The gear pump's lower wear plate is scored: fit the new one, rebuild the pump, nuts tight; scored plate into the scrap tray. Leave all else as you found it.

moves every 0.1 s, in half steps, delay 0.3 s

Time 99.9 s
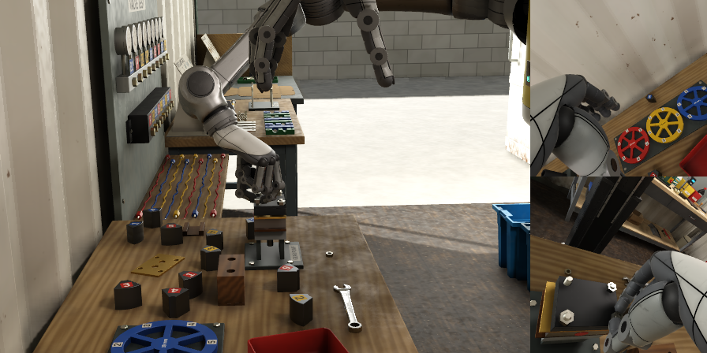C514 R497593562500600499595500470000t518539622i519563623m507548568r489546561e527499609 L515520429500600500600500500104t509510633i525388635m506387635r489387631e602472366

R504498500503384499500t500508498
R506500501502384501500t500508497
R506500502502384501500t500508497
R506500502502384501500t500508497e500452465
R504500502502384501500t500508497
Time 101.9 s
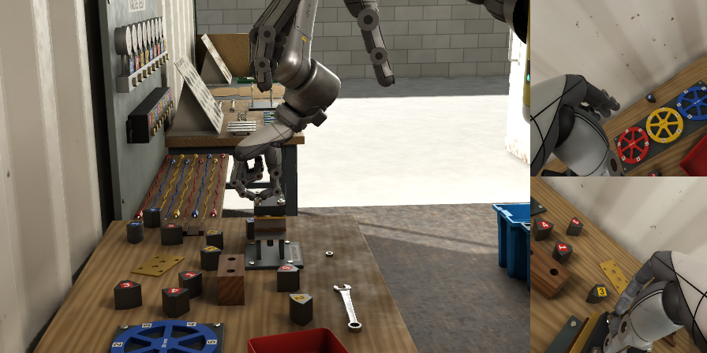C514 R497591563500600501401500489000t518539621i519562623m507549568r489546560e537472619 L515520429500600500600500500104t509510633i525388635m506387635r489387631e602472366

Rt499502499i500498499m500499502r500499502
Rt499503499i500497499m500499503
Rt499503499r500499502
Rt499503499
R503498503499498502500t499503499
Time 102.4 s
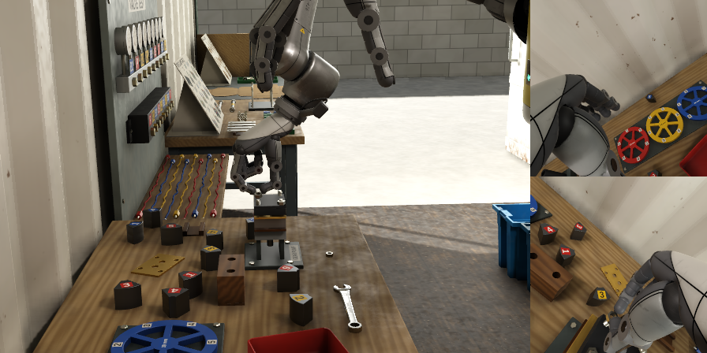C514 R497589563500600500401500487000t518540622i519562623m507548569r489546561e538471620 L515520429500600500600500500104t509510633i525388635m506387635r489387631e602472366

Rt499503499
R503500503500500500500t499503499
R502500501t499503499
Rt499503499
Rt499503499
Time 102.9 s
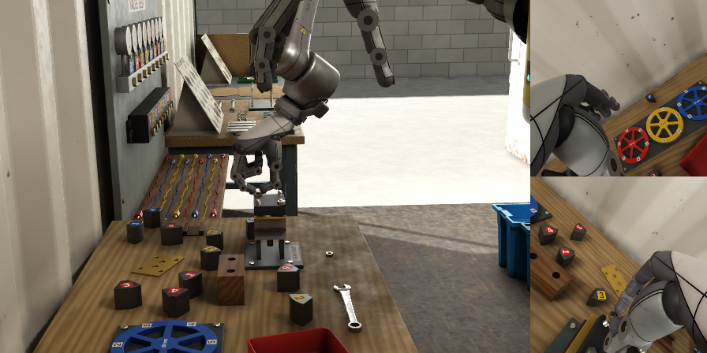C514 R497589563499600500401499487000t518540622i519562623m507548571r489545563e538472621 L515520429500600500600500500104t509510633i525388635m506387635r489387631e602472366

R504496502500510500500t499503499
R508494501500530500500t499503499
R513492499500558500500t499503499
R517492496500584500500t499504499i501496499e467522451
R522494494500602500500t499504499i501495498e460526437
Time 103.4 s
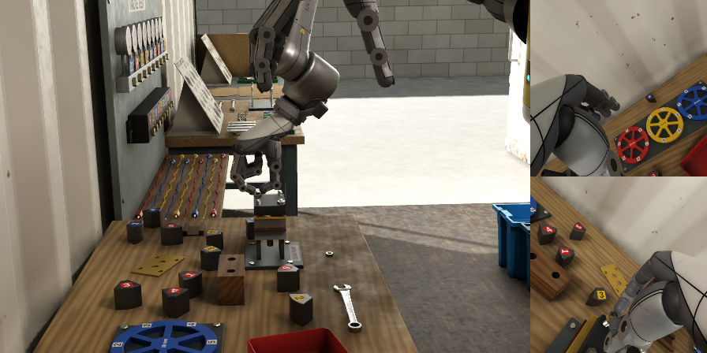C514 R497589563500600500401500490000t518540622i519562623m507548571r489545563e538472620 L515520429500600500600500500104t509510633i525388635m506387635r489387631e602472366

R527494492502610501500t499505498m500501499r500501499e458534430
R532496492503612499500t499506498i501494497m500501498r500501498e463540434
R532496492501614498500t499507497i501493496e470544444
R531498494500614500500t499508497i501492496m500500498r500501498
R531498494500612500500t499508497
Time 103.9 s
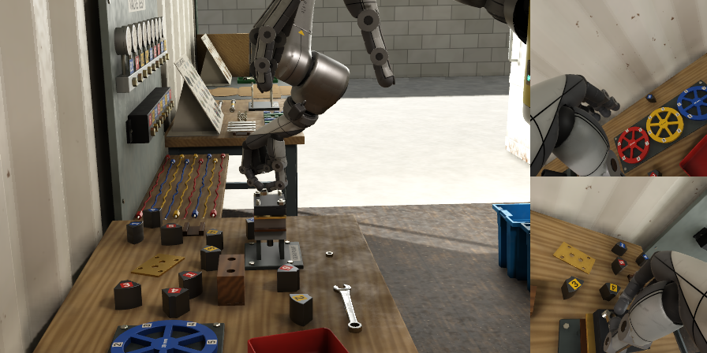C514 R501587562500600499420500561000t518540622i519562624m507548571r489545563e531478609 L515520429500600500600500500104t509510633i525388635m506387635r489387631e602472366

R531498494501614498500t499509497
R530498491501614498500t499509497
R529500493501614498500t499509497
R531500494498614499500t499509497e506540531
R531500494498614499500t499509497e512534542
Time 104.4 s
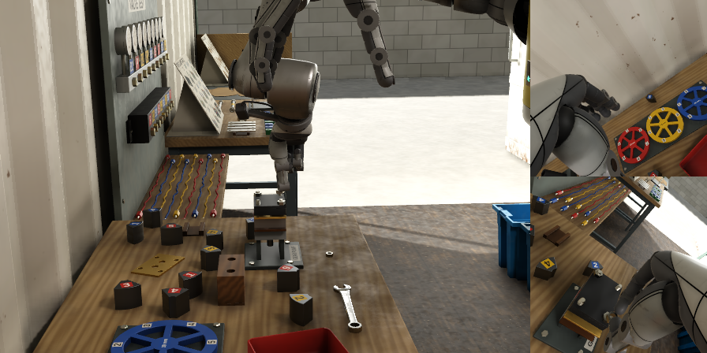C514 R509586560499600500511500599000t518540622i519562624m507548568r489547560e525489600 L515520429500600500600500500104t509510633i525388635m506387635r489387631e602472366

R528500495498614499500t499509497e519530556
R528504495498614499500t499509496
R528504497497614501500t499509496
R529508497497614501500t499509496
R529508497497614501500t499509497
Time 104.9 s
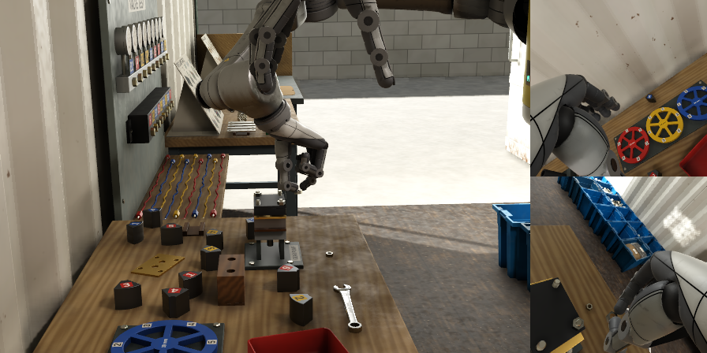C514 R517587557500600501594500533000t518540623i519562624m507548568r489547560e529500613 L515520429500600500600500500104t509510633i525388635m506387635r489387631e602472366

R529510497498614499500t499508497
R530514496497616501500t499509497e566502589
R532524496497616501500t499509496e569500582
R531534498497614501500t499509496e564496569
R527556498497598501500t499509496
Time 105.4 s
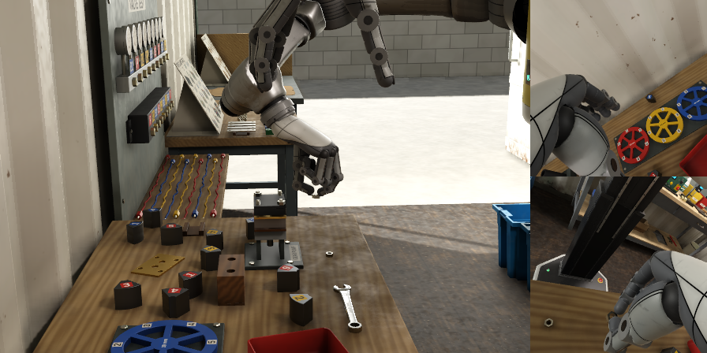C514 R524589555500600501577501436000t518540623i519562624m507548568r489547560e544503636 L515520429500600500600500500104t509510633i525388635m506387635r489387631e602472366

R519586497497570503500t499509497
R512604498497542503500t499508497i502491496
R504604500497518501500t499508497
R502586501t498509496
R504560502t498509496i501492496
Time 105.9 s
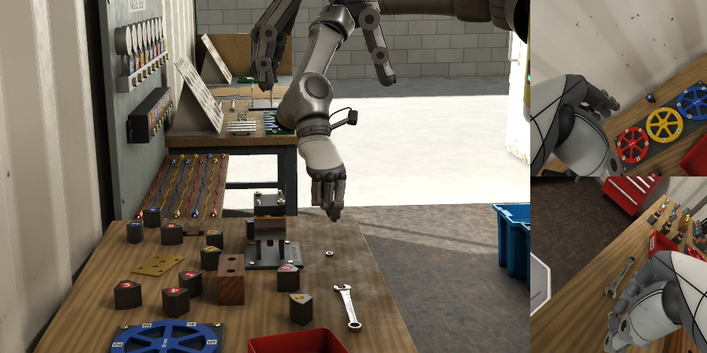C514 R531605554501600501506501400000t518540623i519562624m507548568r489547560e552508644 L515520429500600500600500500104t509510633i525388635m506387635r489387631e602472366

R504534502t498509496
Rt498507497i501493496
R502502501t498504498i501495498
Rt498503498i501496498m500500501r500499501
Rt498504498m500500502r500499502
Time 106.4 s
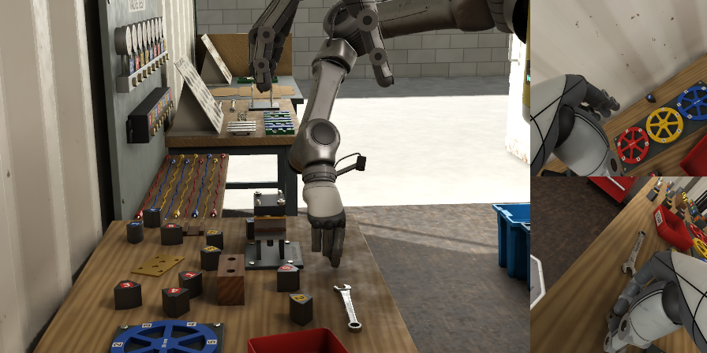C514 R531622554501600500501500400000t518540622i519562624m507548568r489547560e552519642 L515520429500600500600500500104t509510633i525388635m506387635r489387631e602472366

Rt499502499i500498499m500500501r500500501
Rt500500501i499500500m500500499r500501499
Ri500501500
Rt500499500
Rt500497500i500503500m500499502r500499502
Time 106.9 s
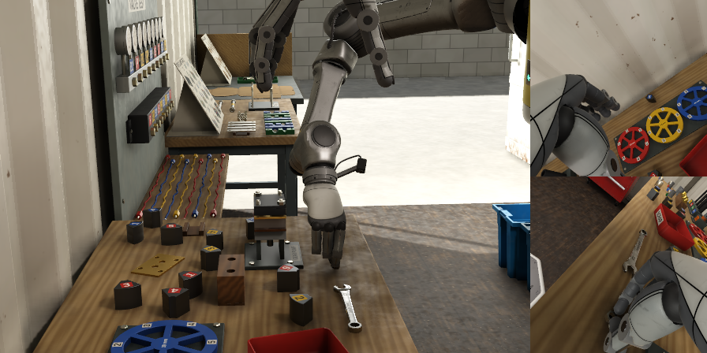C514 R531622554500600500501500400000t518540622i519561624m507548569r489546561e552519642 L515520429500600500600500500104t509510633i525388635m506387635r489387631e602472366

Rt499494500i499506500m500499506r500497506
Rt499494500i499506500m500498508r500497507
Rm500499508r500498507
Rm500500506r500499505
hold
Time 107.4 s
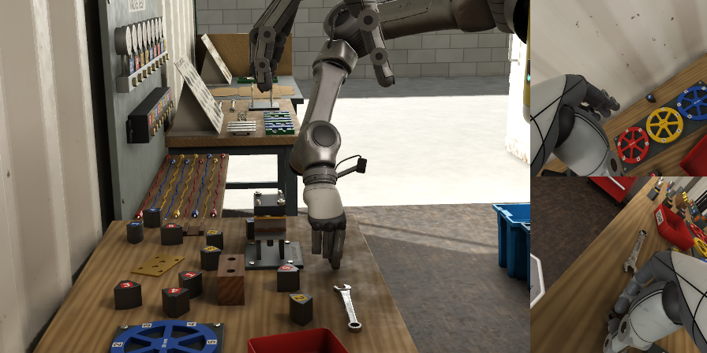C514 R531622554500600500501500400004t517536623i518566624m507547572r489545564e552519642 L515520429500600500600500500104t509510633i525388635m506387635r489387631e602472366

R502488501500506500500r500500502
R500468500499516502500m499501501
R497452501499530502500
R503446499500546500500
R504442495499558497500e436360431
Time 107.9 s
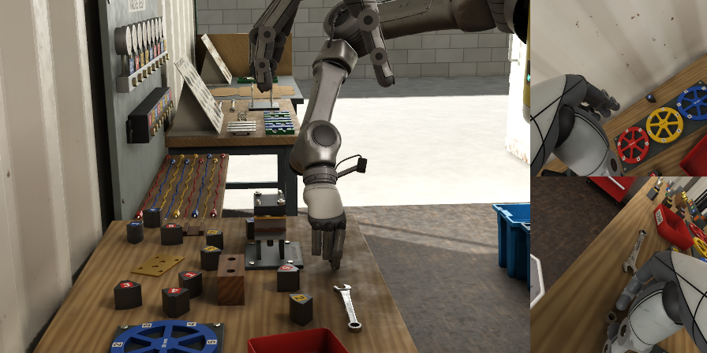C514 R531620554501600500498500400009t517533622i518569624m507547579r489543571e551516643 L515520429500600500600500500104t509510633i525388635m506387635r489387631e602472366

R502436496498566499500e444370422
R499428502500580500500e478402456
R499426508502590501500e504446491
R492430514504600502500e514490517
R480438517504606500500e515532526
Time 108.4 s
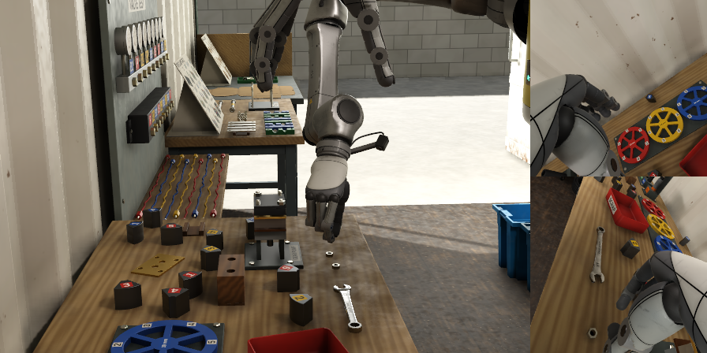C514 R530605553500600498452498413009t517533622i518569624m506547580r489543571e541486631 L515520429500600500600500500104t509510633i525388635m506387635r489387631e602472366

R457458525503610499500e502554516
R435482531503612499500
R423496532502608501500
R423500528502600501500e457512442
R444510519501576503500e463510449
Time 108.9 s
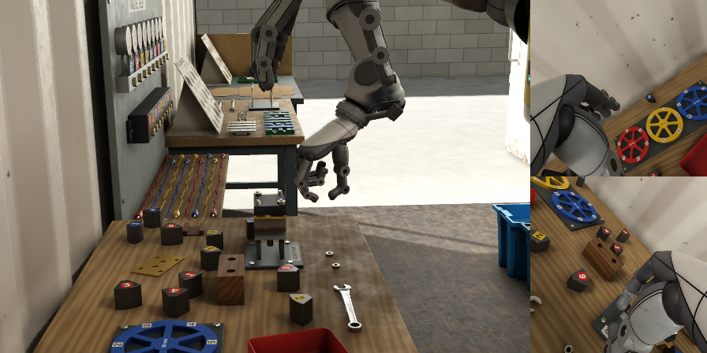C514 R523590558501600499401500488009t517533622i518569624m506547580r489543571e542490633 L516520429500600500600500500104t509510633i525388635m506387635r489387631e602472366

R470520509501544503500e474518465
R489518504502518501500e486524481
R497508503e494514493
Re497502497
R502500501
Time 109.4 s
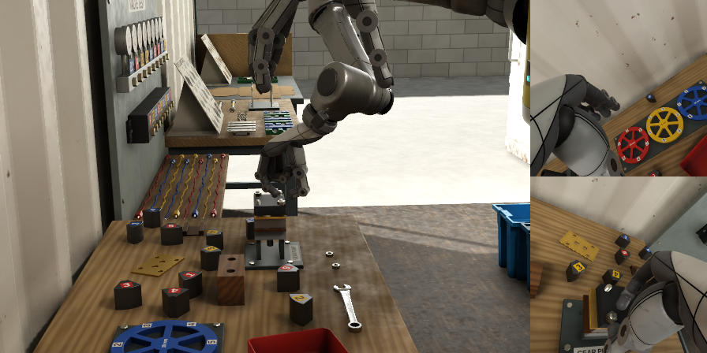C514 R509592563500600500414500551009t517533622i518569624m506547580r489543571e536493624 L515520429500600500600500500104t509510633i525388635m506387635r489387631e602472366

hold
Rt500501500i500499500
Rt501505500i501495500
R502498501
R500498500500496500500t501505500i500495500
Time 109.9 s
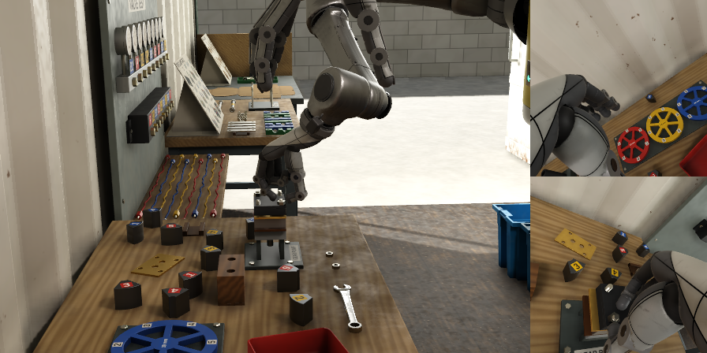C514 R508593563500600500415500552009t517533622i518569624m506547580r489543571e535494623 L515520429500600500600500500104t509510633i525388635m506387635r489387631e602472366

Rt501505500i500495500
R501500503499496502500t501505500i500495500
R503498503497496501500t500501500i500494500
R501498503500492500500i500494499
R501500503500488500500t501508497i501493496r500500499
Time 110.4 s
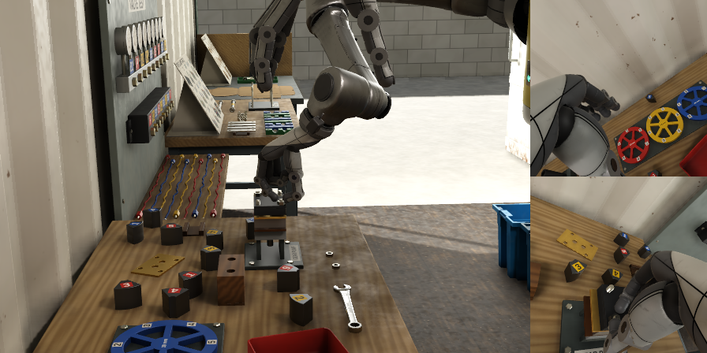C514 R508593563500600500414500551000t518539623i519563624m506547580r489543571e535494624 L515520429500600500600500500104t509510633i525388635m506387635r489387631e602472366

R502502501500472500500t502517493i503486491m500500497r500500497
R504502502500452500500t503525488i505479486
R501502503500428500500t503525489m500500497r500500497e538484553
R501504503498408499500t503525489i505478486m500500497r500500497e558494573
R499504502498394499500t503525489m500500497r500500497
